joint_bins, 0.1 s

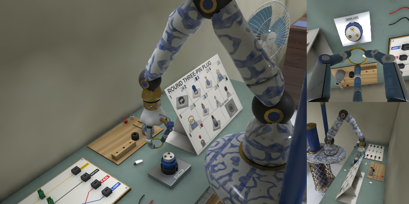R joints -23 25 -8 124 6 32 -39, 423 105 134, 1 0 -100, 66 75 1, 41, tips 0 -27 146, 24 14 146, -26 14 146. Torso joints 588. Base. Camera -148 714 795, 58 -63 -51, -76 -64 -8

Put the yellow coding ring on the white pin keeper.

126 125 129 138 128 120 130 47 128 128 128 128 128 128 128 128 128 128 128 128 128
